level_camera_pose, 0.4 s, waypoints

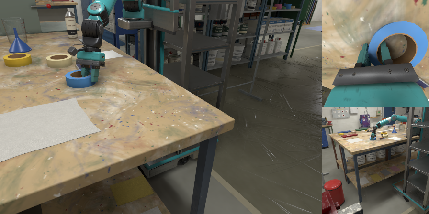R -269 340 843, -7 94 -33, -98 0 22, 27. Camera 1245, 1 48 88, 100 -3 0
R433585461493594467402500522027

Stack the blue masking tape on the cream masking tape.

R433578461493594467402500522000
